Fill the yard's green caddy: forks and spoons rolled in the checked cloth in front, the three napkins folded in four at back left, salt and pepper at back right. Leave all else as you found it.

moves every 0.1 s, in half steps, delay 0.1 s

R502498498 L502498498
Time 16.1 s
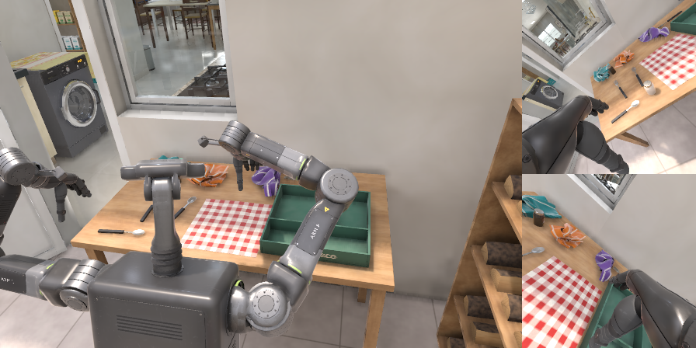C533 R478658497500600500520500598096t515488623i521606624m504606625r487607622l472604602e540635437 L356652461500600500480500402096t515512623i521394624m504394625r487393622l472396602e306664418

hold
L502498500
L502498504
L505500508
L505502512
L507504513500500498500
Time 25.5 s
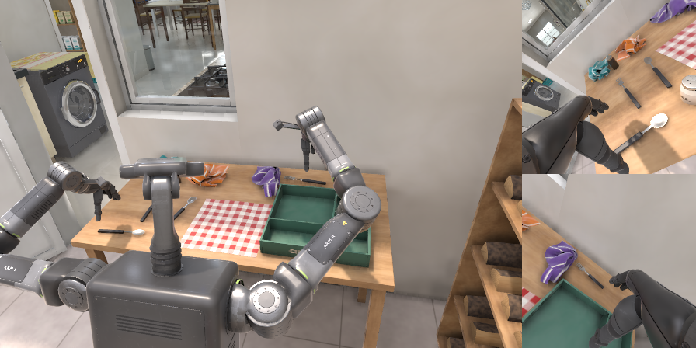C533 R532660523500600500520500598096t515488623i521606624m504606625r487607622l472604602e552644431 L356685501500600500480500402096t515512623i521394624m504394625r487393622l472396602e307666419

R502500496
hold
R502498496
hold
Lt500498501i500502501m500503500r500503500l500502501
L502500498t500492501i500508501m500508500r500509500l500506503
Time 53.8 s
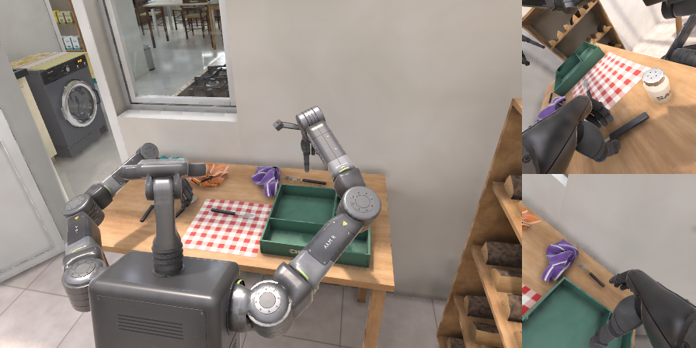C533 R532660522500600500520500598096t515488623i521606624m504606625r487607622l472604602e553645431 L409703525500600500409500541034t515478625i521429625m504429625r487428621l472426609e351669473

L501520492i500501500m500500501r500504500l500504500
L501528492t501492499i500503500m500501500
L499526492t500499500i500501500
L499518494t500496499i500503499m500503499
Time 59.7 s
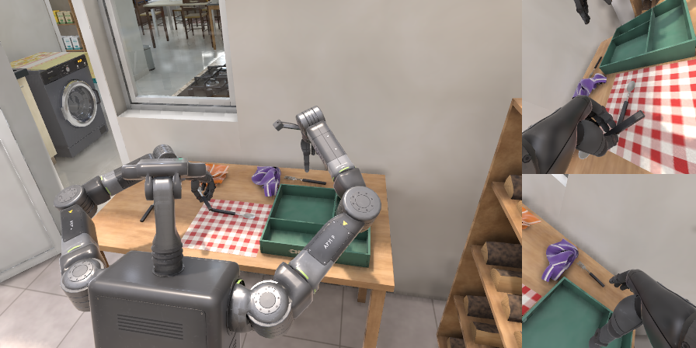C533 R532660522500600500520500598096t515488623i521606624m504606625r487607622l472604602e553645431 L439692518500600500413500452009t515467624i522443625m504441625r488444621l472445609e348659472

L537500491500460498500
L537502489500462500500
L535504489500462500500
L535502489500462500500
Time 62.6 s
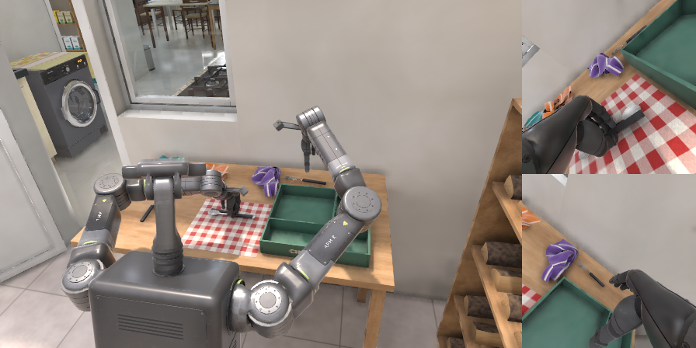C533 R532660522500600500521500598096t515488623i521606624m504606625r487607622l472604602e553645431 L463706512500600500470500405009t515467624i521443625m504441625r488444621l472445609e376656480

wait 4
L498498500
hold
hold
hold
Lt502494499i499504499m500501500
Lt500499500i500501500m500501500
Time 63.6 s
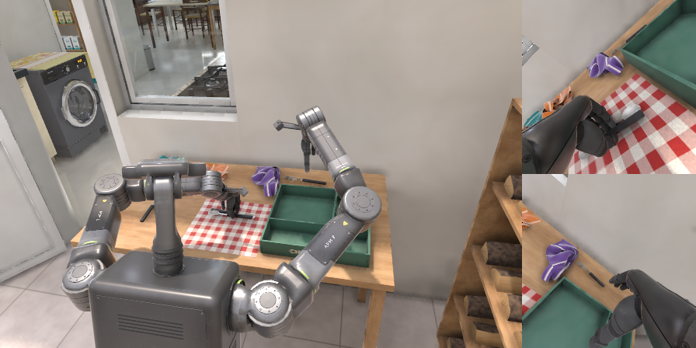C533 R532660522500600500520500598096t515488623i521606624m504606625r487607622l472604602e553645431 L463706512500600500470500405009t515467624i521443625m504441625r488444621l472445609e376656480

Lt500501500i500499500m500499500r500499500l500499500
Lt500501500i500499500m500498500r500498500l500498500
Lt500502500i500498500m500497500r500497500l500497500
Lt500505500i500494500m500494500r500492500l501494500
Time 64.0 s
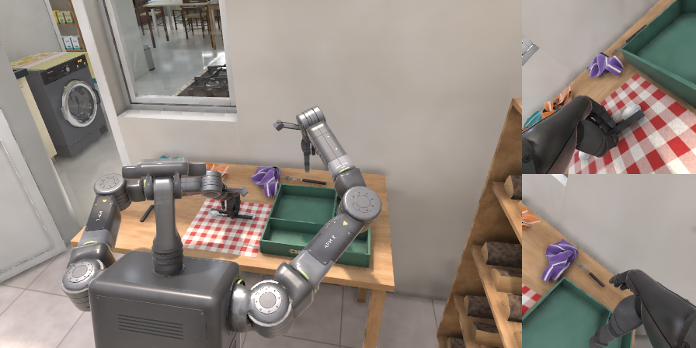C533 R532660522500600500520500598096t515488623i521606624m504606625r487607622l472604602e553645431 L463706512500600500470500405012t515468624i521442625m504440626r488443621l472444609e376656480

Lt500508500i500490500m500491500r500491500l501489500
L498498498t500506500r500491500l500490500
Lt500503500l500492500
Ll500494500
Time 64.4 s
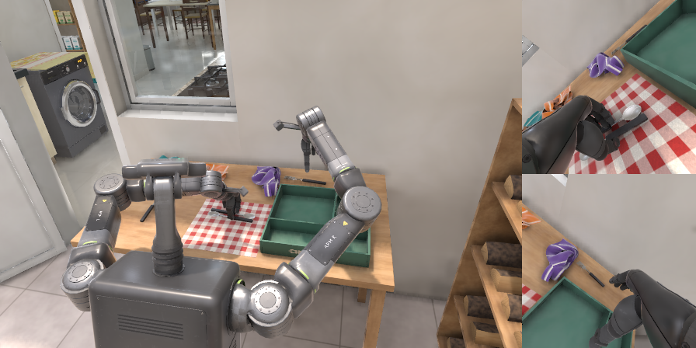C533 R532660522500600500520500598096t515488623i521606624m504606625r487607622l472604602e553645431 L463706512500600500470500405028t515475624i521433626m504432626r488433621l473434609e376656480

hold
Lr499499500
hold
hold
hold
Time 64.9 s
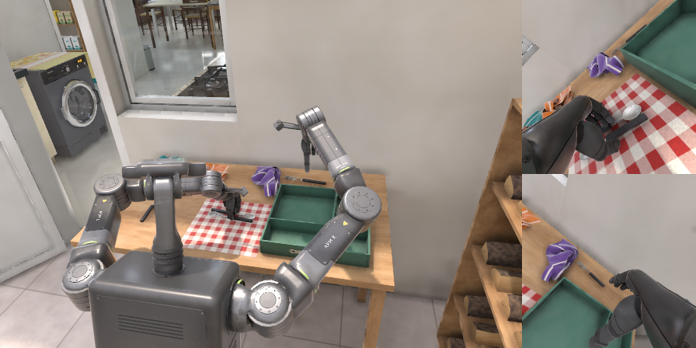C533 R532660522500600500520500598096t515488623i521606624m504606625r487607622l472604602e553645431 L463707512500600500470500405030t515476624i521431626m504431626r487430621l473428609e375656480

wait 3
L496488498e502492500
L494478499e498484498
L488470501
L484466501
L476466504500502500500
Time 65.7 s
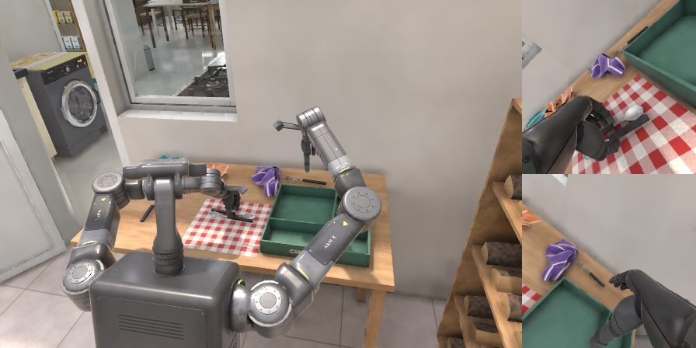C533 R532660522500600500521500598096t515488623i521606624m504606625r487607622l472604602e553645431 L462703513500600500470500405030t515476624i521431626m504431626r487430621l473428609e374653479

L468466505500504500500
L460468507500512500500
L454472508500522500500
L449474510500528500500
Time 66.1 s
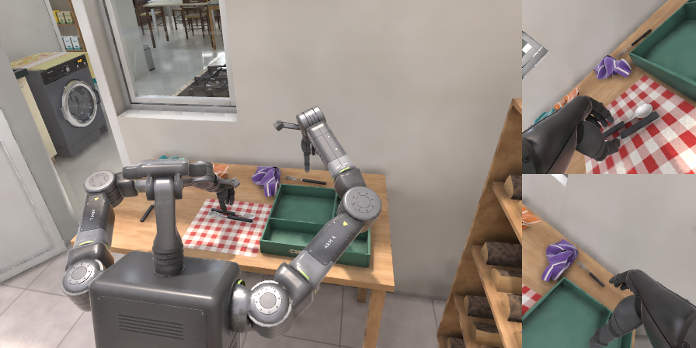C533 R532660522500600500520500598096t515488623i521606624m504606625r487607622l472604602e553645431 L457698514500600500467500406030t515476624i521431626m504431626r487430621l473428609e369652478

L445476511500532500500
L441478511500534500500e436508479
L437482511500536500500e438510477
L435484514500536500500e440512475
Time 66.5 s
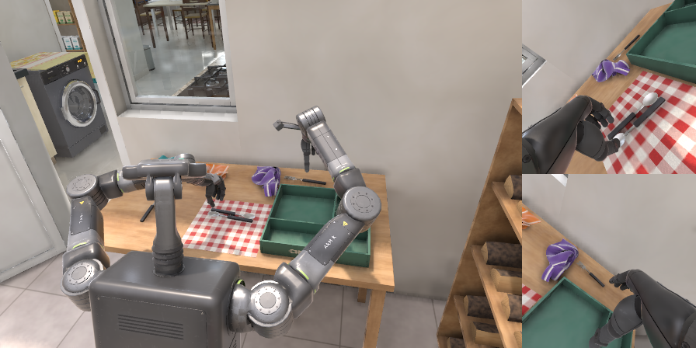C533 R532660522500600500520500598096t515488623i521606624m504606625r487607622l472604602e553645431 L445693516500600500446500416030t515476624i521431626m504431626r487430621l473428609e354653473

L433486514500536500500e446516476
L431488514500536500500e450516476
L429490514500538500500
L427492516500540500500
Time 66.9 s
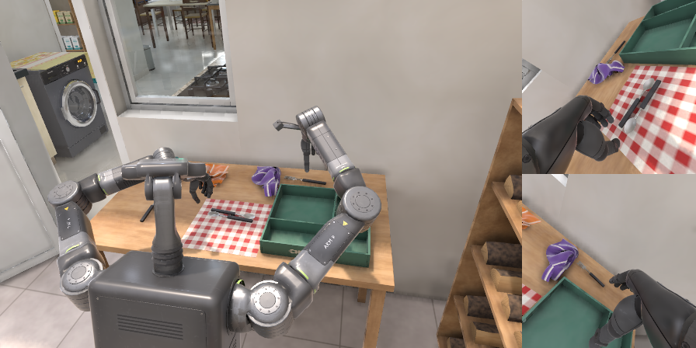C533 R532660522500600500521500598096t515488623i521606624m504606625r487607622l472604602e553645431 L432691519500600500427500432030t515476624i521431626m504431626r487430621l473428609e343656468

L427494514500540500500
L425496514500540500500
L427498514500540500500
L429500514500540500500
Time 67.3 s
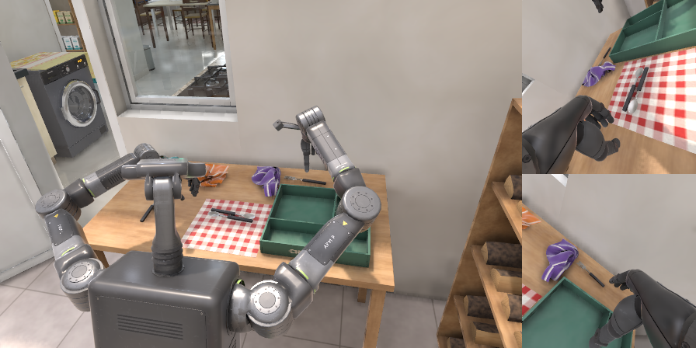C533 R532660522500600500520500598096t515488623i521606624m504606625r487607622l472604602e553645431 L418690522500600500412500453030t515476624i521431626m504431626r487430621l473428609e337660464

L429504514500540500500
L431504514500538500500
L431506514500538502500e500506500
L435508514500536502500e506502505
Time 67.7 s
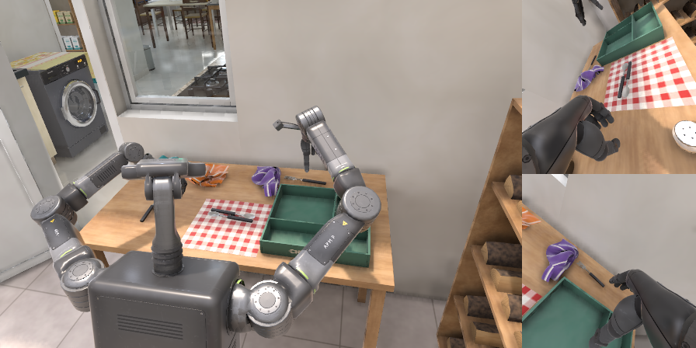C533 R532660522500600500520500598096t515488623i521606624m504606625r487607622l472604602e553645431 L404691525501600500403501477030t515476624i521431626m504431626r487430621l473428609e335663463

L437510513500536502500e511504507
L441514511500534500500e513506511
L443516511500534500500
L447518509500532500500
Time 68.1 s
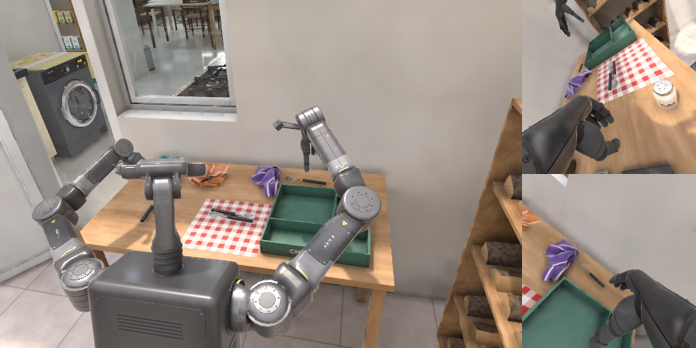C533 R532660522500600500520500598096t515488623i521606624m504606625r487607622l472604602e553645431 L392694528501600500400501500030t515476624i521431626m504431626r487430621l473428609e336664464

L453518508500528500500
L458522508500518502500
L462524507500510502500
L470526505
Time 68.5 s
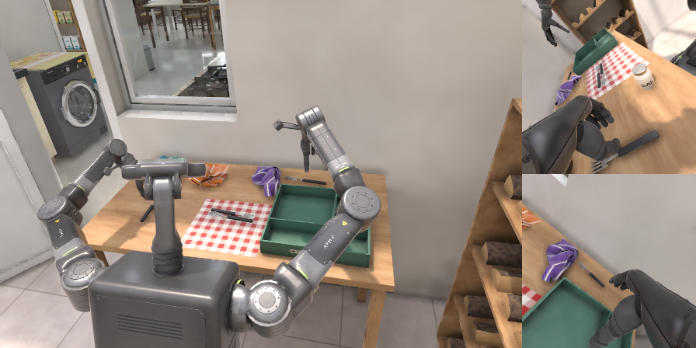C533 R532660522500600500520500598096t515488623i521606624m504606625r487607622l472604602e553645431 L384697529501600500401501516030t515476624i521431626m504431626r487430621l473428609e338665465

L478526502
L486526501
L492522501
L498514498
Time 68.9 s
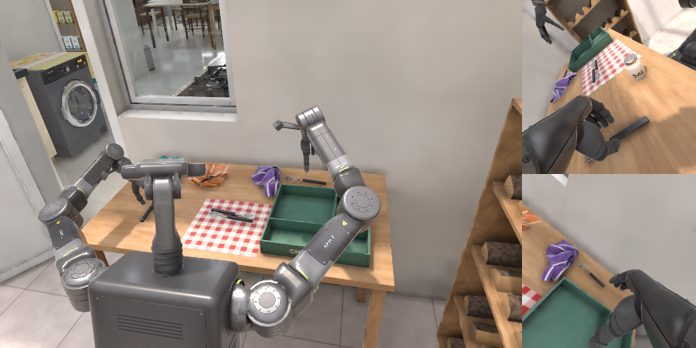C533 R532660522500600500520500598096t515488623i521606624m504606625r487607622l472604602e553645431 L379703531500600500402500518030t515476624i521431626m504431626r487430621l473428609e338667465

hold
hold
hold
hold
hold
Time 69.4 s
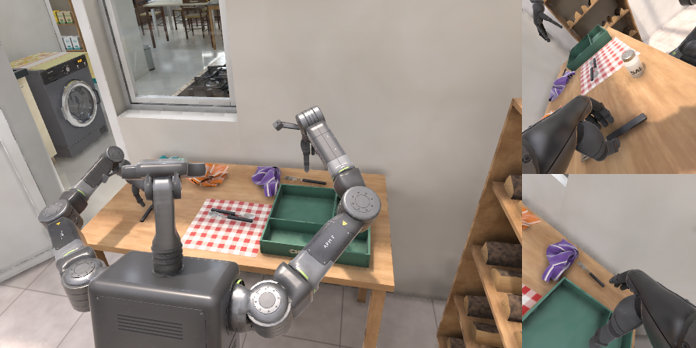C533 R532660522500600500521500598096t515488623i521606624m504606625r487607622l472604602e553645431 L379705531500600500402500518030t515476624i521431626m504431626r487430621l473428609e337668465

L502496498
L504496498
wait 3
L500506496t500499500i500501500m500501500r500502500l500502500
L500516496t500495499i500503499m500502499
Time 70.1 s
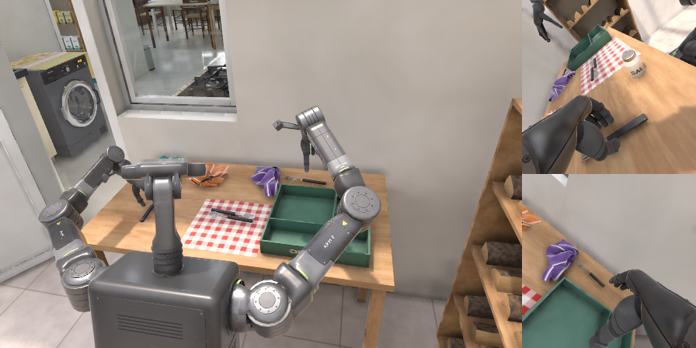C533 R532660522500600500520500598096t515488623i521606624m504606625r487607622l472604602e553645431 L379705531500600500402500518030t515476624i521431626m504431626r487430621l473428609e337668465

L500522496t500498500i500502500
L500520496m500501500
hold
hold
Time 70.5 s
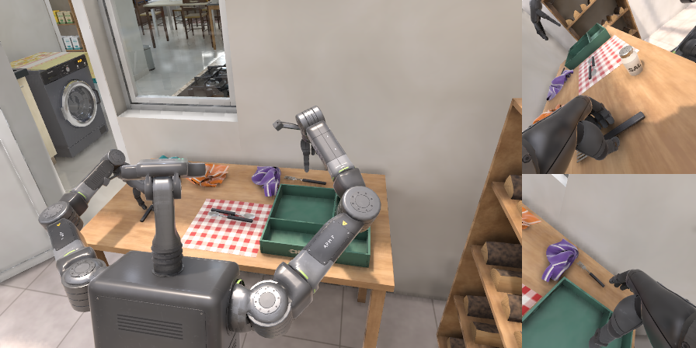C533 R532660522500600500520500598096t515488623i521606624m504606625r487607622l472604602e553645431 L379709530500600500402500517026t515473624i521433625m504432625r487432621l473430609e337670465

L502498496
Lt500495500i500506500m500505500r500504500l500505500
hold
Lt500495500i500506500m500506500r500504500l500505500
Lt500496500i500506500m500506500r500504500l500506500
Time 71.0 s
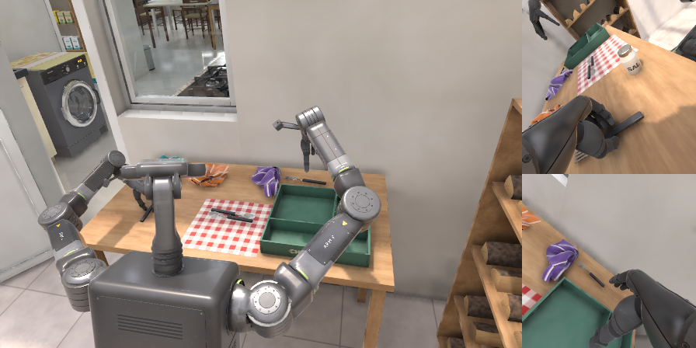C533 R532660522500600500520500598096t515488623i521606624m504606625r487607622l472604602e553645431 L379709530500600500402500518019t515470624i521437626m504436626r487435621l472434609e336670464

Lt500495500i500506500m500506500r500504500l500506500
Lt500495500i500506500m500506500r500504500l500506500
Lt500499499i500503499m500501499r500505500l500506500
Lt500494498i500504498m500501499r500509500l500505500
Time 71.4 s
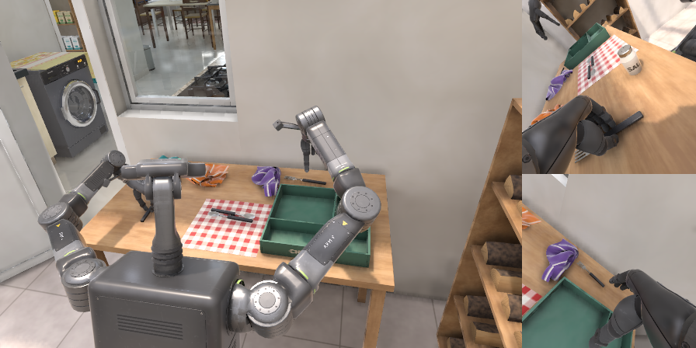C533 R532660522500600500521500598096t515488623i521606624m504606625r487607622l472604602e553645431 L379709530500600500402500518011t515468625i521442627m504442626r487440621l472442610e337670464

Lt501489496i500505497m500502498
Lt501486496i499507498m500503499r501504500
Lr501501500
hold
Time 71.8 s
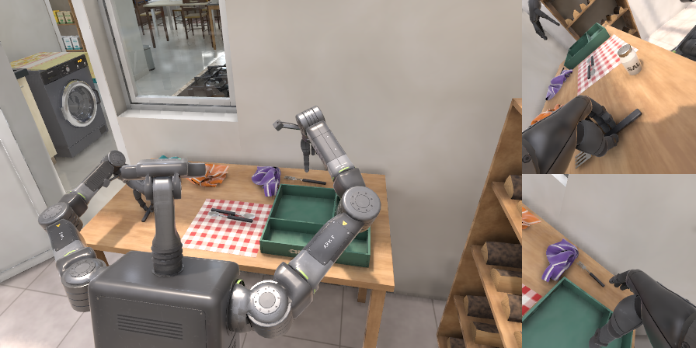C533 R532660522500600500520500598096t515488623i521606624m504606625r487607622l472604602e553645431 L379709530500600500402500518010t516467624i521442626m504443625r487446622l472446609e336670464

Li500508497
Lr500502499
hold
hold
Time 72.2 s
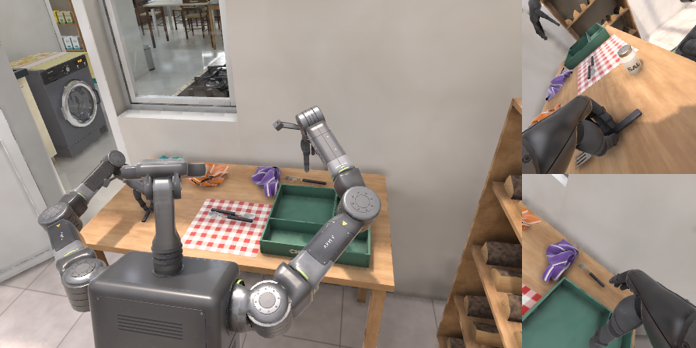C533 R532660522500600500520500598096t515488623i521606624m504606625r487607622l472604602e553645431 L379709530500600500402500518009t516467624i521442626m504443625r488446622l472446609e336670464

hold
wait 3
L500494498t499488497
L500490498
L502484498
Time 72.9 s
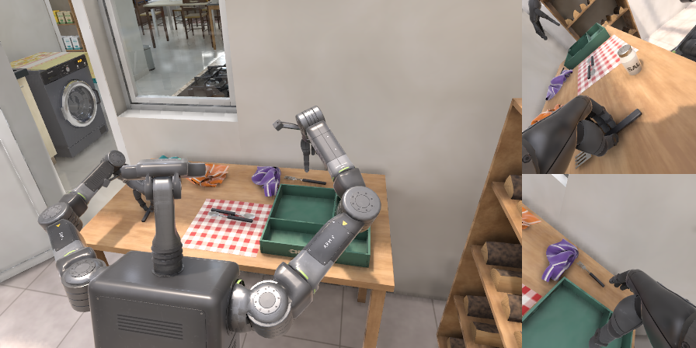C533 R532660522500600500520500598096t515488623i521606624m504606625r487607622l472604602e553645431 L379709530500600500402500517009t516467625i521442626m504443625r487446622l472446609e336670464

L502478498
L504476498
L504474498e506484505
L510474497
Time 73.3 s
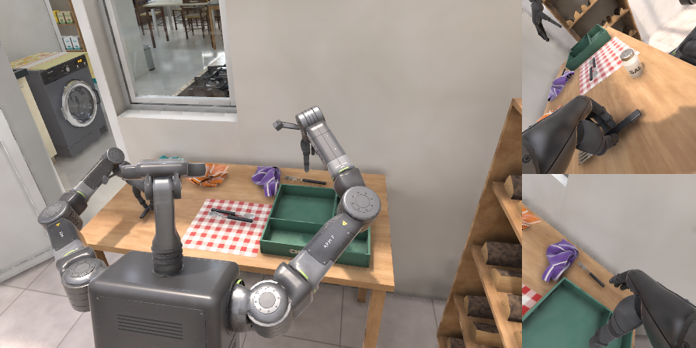C533 R532660522500600500520500598096t515488623i521606624m504606625r487607622l472604602e553645431 L379706530500600500402500518009t515467625i521442626m504442625r488447621l472446609e337669465

L514472495
L522472494
L526472494
L534474493t501488496i499507498m501503498
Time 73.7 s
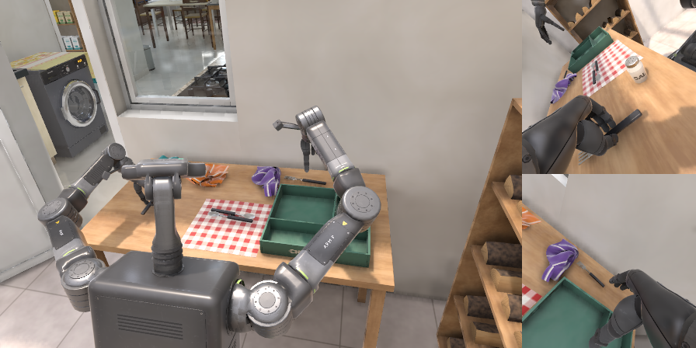C533 R532660522500600500521500598096t515488623i521606624m504606625r487607622l472604602e553645431 L383700530500600500402500518009t515467625i521442626m504442625r488447621l472446609e338666465

L537474491
L543476490500492500500
L545478490500482500500
L549482490500474500500
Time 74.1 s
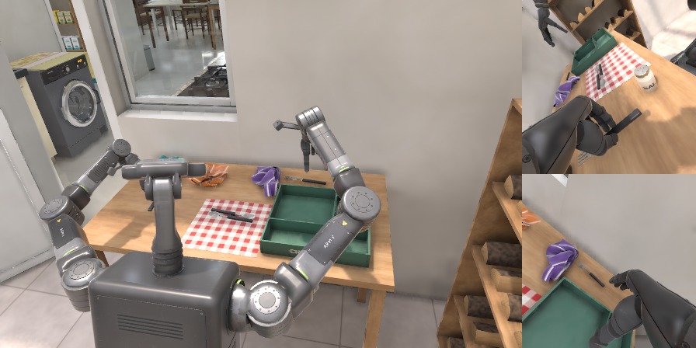C533 R532660522500600500521500598096t515488623i521606624m504606625r487607622l472604602e553645431 L389697529500600500401500515009t515466624i521442626m504442625r488447621l472446609e339665466

L551482490500470500500
L555484487500466500500e491490493
L557486487502464498500
L559488487502462498500
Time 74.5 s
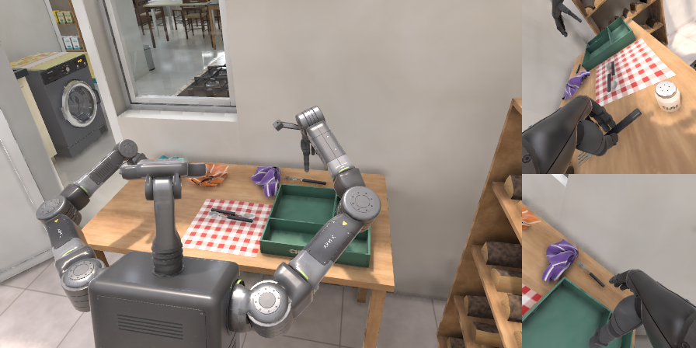C533 R532660522500600500520500598096t515488623i521606624m504606625r487607622l472604602e553645431 L401694527500600500400500491009t515466624i521442626m504442625r488447621l472446609e336663464

L559488489500462500500
L561490489500462500500
L563490489500462500500
L565492486500462500500
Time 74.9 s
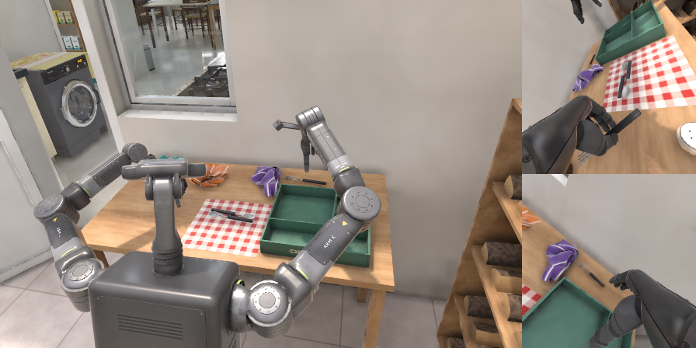C533 R532660522500600500520500598096t515488623i521606624m504606625r487607622l472604602e553645431 L411692525500600500405500469009t515466624i521442626m504442625r488447621l472446609e337662464

L563494487500462500500e519480510
L563496487502460500500
L565496486502460500500
L565498486500460500500
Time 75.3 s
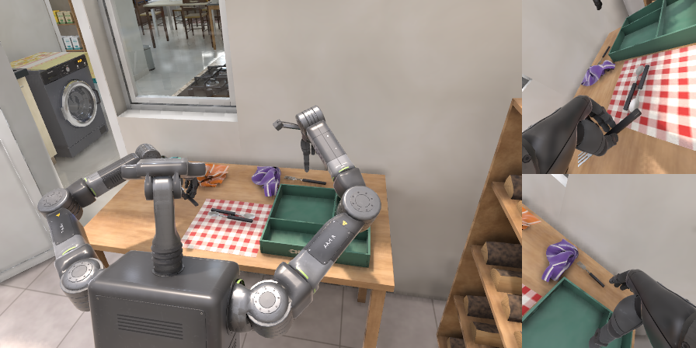C533 R532660522500600500520500598096t515488623i521606624m504606625r487607622l472604602e553645431 L423692523499600500416500446009t515466624i521442626m504442625r488447621l472446609e340658466

L565500488500460498500
L563502489500460498500t500490497i500509497m500503499
L561502487502462498500e548478522
L559502487500464500500
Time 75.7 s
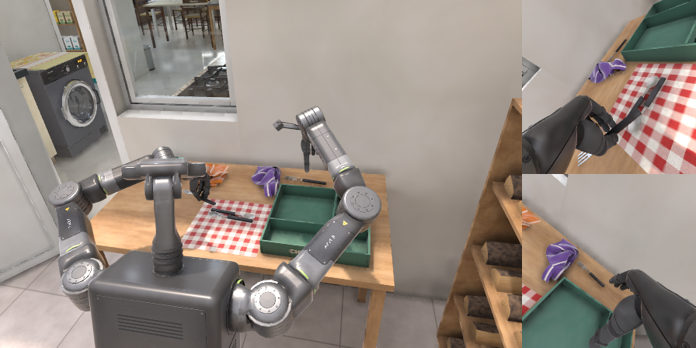C533 R532660522500600500521500598096t515488623i521606624m504606625r487607622l472604602e553645431 L436692521500600500433500426009t515466624i521442626m504442625r488447621l472446609e347655470

L557504487500464500500
L555506489500464500500
L553508489500466500500
L551508490500468500500
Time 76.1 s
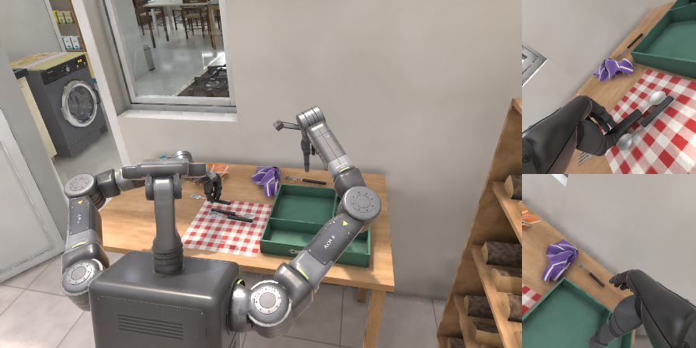C533 R532660522500600500520500598096t515488623i521606624m504606625r487607622l472604602e553645431 L448694519500600500455500411009t515466624i521442626m504442625r488447621l472446609e360651475

L549510490500468500500
L545512490502476500500e561492513
L541514490502484500500
L535516491
